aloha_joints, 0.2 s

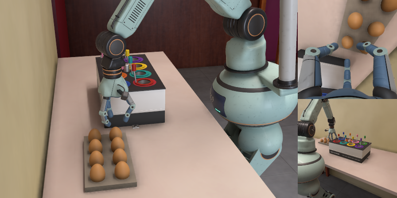R joints -18 37 97 -4 39 34, 485 163 95, 0 -1 -100, 97 -23 0, 54, tips 0 -35 146, 30 17 146, -30 17 146. Torso joints 284. Base. Camera 589 1263 655, -18 -90 -41, -98 20 -1
[-0.314, 0.649, 1.696, -0.071, 0.678, 0.601, 0.38, 0.000, -0.035, 0.146, 0.030, 0.017, 0.146, -0.030, 0.017, 0.146, 0.284, 0.000, 0.000, 0.000]

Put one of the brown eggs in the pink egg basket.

[-0.315, 0.689, 1.691, -0.074, 0.643, 0.605, 0.38, 0.000, -0.035, 0.146, 0.030, 0.018, 0.146, -0.031, 0.018, 0.146, 0.284, 0.000, 0.000, 0.000]
